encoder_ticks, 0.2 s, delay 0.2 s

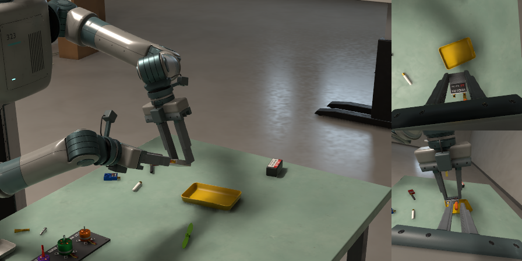R joints 43 32 -22 86 -85 73 126, 719 -160 167, 26 88 -41, 96 -26 5, 19. L joints 76 0 -68 73 -128 100 -35, 726 -70 136, 29 4 -95, 95 -14 29, 45. Torso joints 687. Camera 1555 -1459 857, -46 81 -37, 87 49 -1
2533,2417,1799,3025,1084,2883,3478,19,2907,2049,1273,2876,589,3190,1650,45,687

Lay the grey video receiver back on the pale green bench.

2533,2424,1789,3027,1097,2870,3965,19,2907,2050,1273,2876,589,3190,1650,35,687
